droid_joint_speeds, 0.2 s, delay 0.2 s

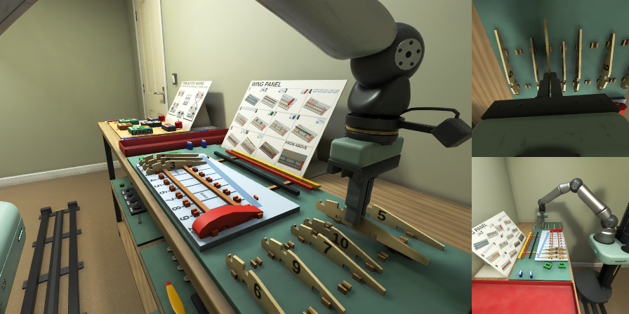R joints 24 43 -4 77 3 60 62, 596 -267 61, 0 0 -100, -100 0 0, 3. Torso joints 488. Camera 265 -420 250, 54 78 -30, 82 -57 1

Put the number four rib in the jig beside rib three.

[-0.20, -0.50, 0.19, 0.64, -0.17, -0.14, -0.51, 1.00, 0.000]
